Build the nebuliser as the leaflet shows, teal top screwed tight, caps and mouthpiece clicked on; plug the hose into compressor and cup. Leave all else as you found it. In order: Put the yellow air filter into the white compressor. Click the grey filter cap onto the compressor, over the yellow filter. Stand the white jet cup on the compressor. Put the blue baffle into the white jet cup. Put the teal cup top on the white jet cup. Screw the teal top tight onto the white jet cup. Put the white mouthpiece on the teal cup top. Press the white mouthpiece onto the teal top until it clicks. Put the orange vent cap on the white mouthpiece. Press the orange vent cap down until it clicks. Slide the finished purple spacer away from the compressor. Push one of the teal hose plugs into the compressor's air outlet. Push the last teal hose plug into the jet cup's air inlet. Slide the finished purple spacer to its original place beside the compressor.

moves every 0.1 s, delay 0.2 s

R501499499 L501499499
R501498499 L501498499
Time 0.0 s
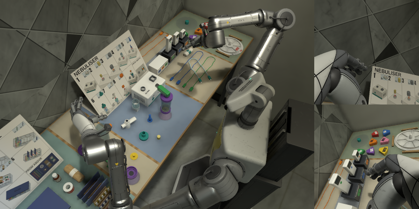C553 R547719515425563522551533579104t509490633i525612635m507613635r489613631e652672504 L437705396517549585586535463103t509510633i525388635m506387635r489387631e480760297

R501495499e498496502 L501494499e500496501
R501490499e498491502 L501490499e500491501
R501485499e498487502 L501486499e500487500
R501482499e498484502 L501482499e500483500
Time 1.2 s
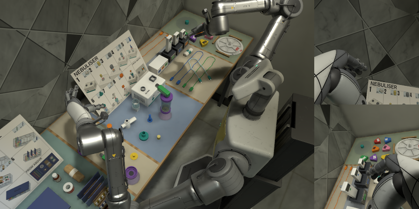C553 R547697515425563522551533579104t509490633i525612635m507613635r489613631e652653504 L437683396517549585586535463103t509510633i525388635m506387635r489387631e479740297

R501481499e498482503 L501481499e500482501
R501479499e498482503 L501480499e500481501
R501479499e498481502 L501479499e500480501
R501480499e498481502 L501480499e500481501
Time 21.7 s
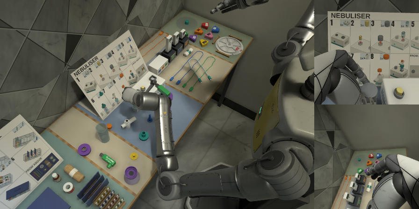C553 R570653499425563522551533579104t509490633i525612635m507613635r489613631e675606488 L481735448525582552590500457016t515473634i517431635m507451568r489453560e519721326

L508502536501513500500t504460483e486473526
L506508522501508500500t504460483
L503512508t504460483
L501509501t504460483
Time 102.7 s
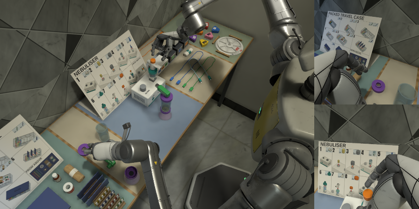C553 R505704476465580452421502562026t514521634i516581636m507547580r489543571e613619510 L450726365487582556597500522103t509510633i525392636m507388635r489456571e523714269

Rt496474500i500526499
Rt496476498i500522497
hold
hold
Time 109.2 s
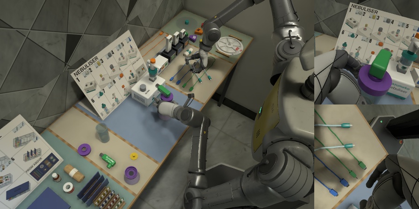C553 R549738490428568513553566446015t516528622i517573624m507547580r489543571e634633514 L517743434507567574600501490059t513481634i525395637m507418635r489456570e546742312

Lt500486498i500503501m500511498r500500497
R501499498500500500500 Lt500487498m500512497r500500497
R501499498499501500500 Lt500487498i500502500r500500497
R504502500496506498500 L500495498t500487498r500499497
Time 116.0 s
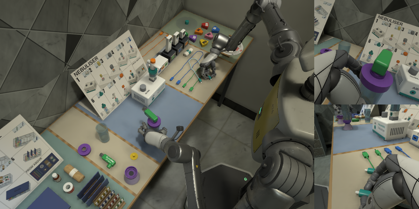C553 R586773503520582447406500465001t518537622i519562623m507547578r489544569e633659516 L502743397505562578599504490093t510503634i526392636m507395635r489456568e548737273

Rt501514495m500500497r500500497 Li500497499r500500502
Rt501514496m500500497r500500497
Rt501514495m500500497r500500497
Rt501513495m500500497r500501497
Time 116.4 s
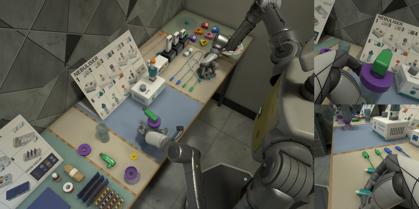C553 R586773503520582447406500465000t518538622i519562623m507547574r489544566e633659516 L502743397505562578599504490097t510505634i526388635m507394635r489456571e548737273

Rt501513495m500500497r500501497
Rt501513495m500500497r500501497
Rt501513495m500501497r500501498
Rt501513495
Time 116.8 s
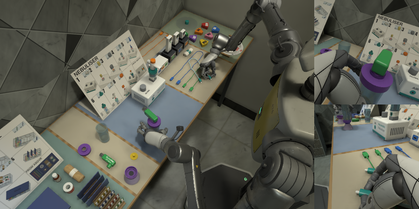C553 R586773503520582447406500465000t518538622i519562623m507547569r489545561e633659516 L502743397505562578599504490098t510505634i526388635m507394635r489456571e548737273

Rt501513495m500501498r500502499
Rt501513496m500501499
Rt501513496
Rt501513495
Rt501514495
Rt501514495 L501499498
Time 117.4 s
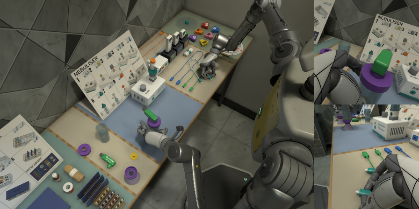C553 R586773503520582447406500465001t518538622i519562623m507549568r489547560e633659516 L502743397505562578599504490098t510505634i526388635m507394635r489456571e548737273

Rt501513495 L500494492
Rt501513495 L499489485
Rt501514495 L499484480e496486482
Rt501514495 L499482477e496484479
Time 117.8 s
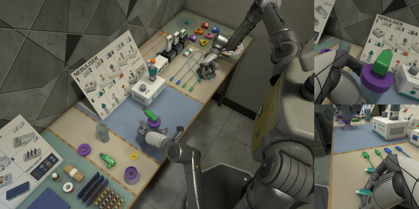C553 R586773503520582447406500465001t518538622i519562623m507549568r489547560e633659516 L501742395505562578599504490098t510505634i526388635m507394635r489456571e548735270

Rt501513495 L499483479i500501500e496486480
Rt501513495 L500487483e496489485
Rt501514495 L500492490i500502501e497493491
Rt501514495 Li500502500
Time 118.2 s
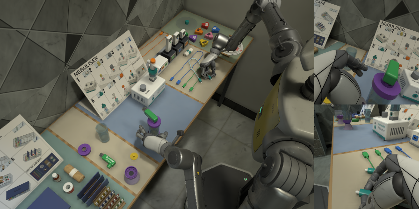C553 R586773503520582447406500465001t518538622i519562623m507549568r489547560e633659516 L501735387505562578599504490097t510505634i526389635m507394635r489456571e547729262

Rt501514495 Li500503500
Rt501514495 Li500503500
Rt501514495
Rt501514495 Li499500500m499506500
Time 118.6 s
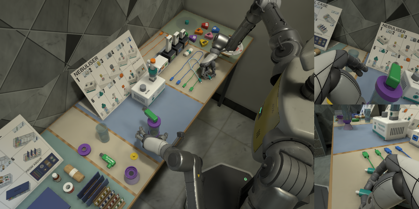C553 R586773503520582447406500465001t518538622i519562623m507549568r489547560e633659516 L501734385505562578599504490095t510505634i526393635m507394635r489456571e547728261

Rt501514495 Lt500502500i496498500m498527493
Rt501514495 Lt500504499i493496499m499551471
Rt501514495 Lt499505499i492496499m500549454
Rt501514495 Li497497499m498527461
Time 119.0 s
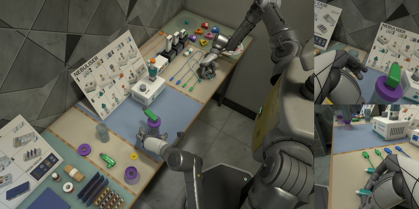C553 R586773503520582447406500465001t518538622i519562623m507549568r489547560e633659516 L501734385505562578599504490077t509507633i522392636m508435616r489456571e547728261

Rt501514495 Lm500510478
Rt501514495 Li498500500
Rt501514495 Lm501501494
Rt501514495 L501499498t501496501i498501500
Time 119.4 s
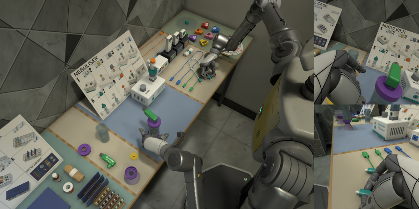C553 R586773503520582447406500465001t518538622i519562623m507549568r489547560e633659516 L501734385505562578599504490073t509510633i518390635m506452586r489456571e547728261

R501492498t501514495i503487494 L500499491500503500500t501493501i499506501
R501482498t501514495 L498497483499506500500t502490501i500509501
R500469499t501514495i502487494 L496491478498511500500t502490500i500510500m500500499
R500459498t501513495 L495483480498515501500t502490500i500510500
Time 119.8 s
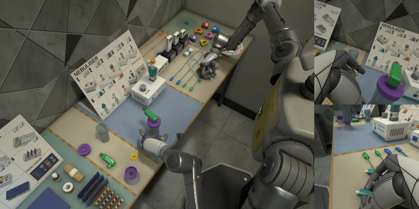C553 R586768503520582447406500465001t518538622i521562624m507549568r489547560e634656516 L500733381510563577599504484059t510501634i516397636m507453581r489456571e546724256

R500451499t501513495 L494474495497517501500t502491500i500510500
R501446500t501513495 L493468514497517500500t502491500i500509500
R501444500t501513495 L492466530497516500500t500496500i500504500e443452520
R501444499t501513495 L492469539497515501500t500501500i500499500
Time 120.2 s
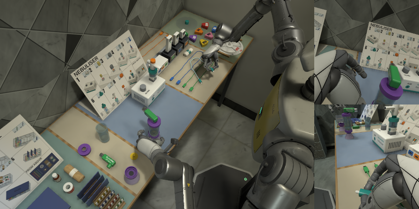C553 R586749503520583447406500465001t518538622i519562624m507549568r489547560e643642514 L498724380526566571593504463043t512491634i517409636m507453580r489456571e529703249

R501444499t501513495 L492477543497516501500t500499500i500501500
R501443499t501513495 L493485546497518502500i500503500
R501444499t501513495 L492492549497517502500t500490499i500511499m500500498r500500498
R501444499t501513495 L491497553497517502500t500501500i500501500m499500500r500500501
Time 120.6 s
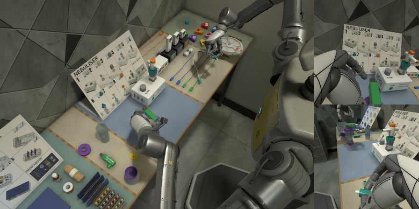C553 R585725503520583448406500465001t518538622i519562624m507549568r489547560e656630509 L495714398541569559581503441041t512489634i517411636m507453580r489456571e508687265

R500445499t501513495 L491499554497517502500t500501500i500499500m500500501r500500501
R500448499t501513495 L491501553497517503500t500502500i500495500m500500501
R501459498t501513495 L492506549497517503500
R501473498t501513495 L492511545497517503500
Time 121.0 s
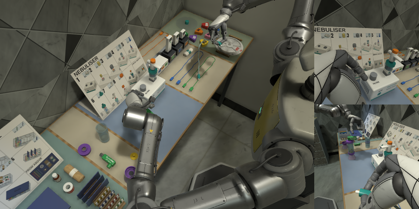C553 R585699503520583447406500465001t518538622i519562624m507549568r489547560e665624503 L491715424554573542560502420038t512487634i516412635m507453580r489456572e494673290

R500486498t501513495 L493518544498516503500
Rt501513495 L494525544498515504500
Rt501513495 L494533540498515504500
Rt501513495 L496535534499514503500
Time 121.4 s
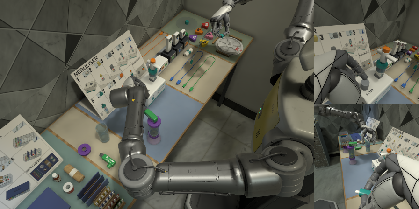C553 R585695503520582447406500465001t518538622i519562624m507549568r489547560e668623502 L488724443560576525538501408038t513486634i516411635m507453580r489456572e492673318

Rt501513495 L499528524499511503500
Rt501513495 L500518513499507503500
Rt501513495 L500508505500503502500
Rt501513495
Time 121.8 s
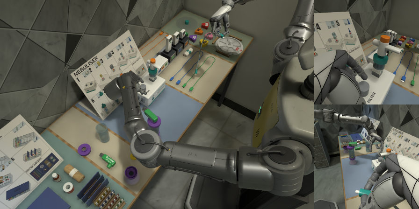C553 R585695503520582447406500465001t518538622i519562624m507549568r489547560e668623502 L487735452561578515524500403038t513486634i516411635m507453580r489456572e499681340

Rt501513495
Rt501513495
Rt501513495
Rt501513495
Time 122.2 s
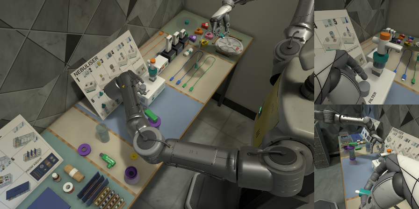C553 R585695503520582447406500465001t518538622i519562624m507549568r489547560e668623502 L487736452560578515524501403038t513486634i516411635m507453580r489456572e500681342

Rt501513495
Rt501513495
Rt501513495
Rt501513495
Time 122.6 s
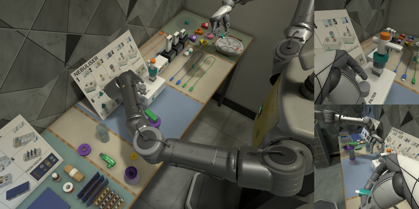C553 R585695503520582447406500465001t518538622i519562624m507549568r489547560e668623502 L487736452560578515524500403038t513486634i516411635m507453580r489456572e500681342

Rt501513495
Rt501513495
Rt501513495
Rt501513495
